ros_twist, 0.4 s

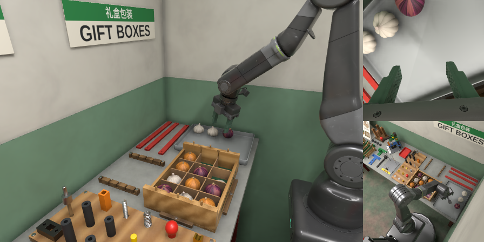R 463 -202 110, 21 -17 -96, -82 50 -27, 62. Base. Camera 291 637 499, 35 -85 -40, -92 -38 0

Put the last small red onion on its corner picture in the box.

twist: {linear: {x: -0.084, y: -0.207, z: -0.059}, angular: {x: 0.42, y: -0.56, z: -0.09}}
gripper: {position: 0.062}
cmd_vel: {linear: {x: 0.000, y: 0.000}, angular: {z: 0.000}}
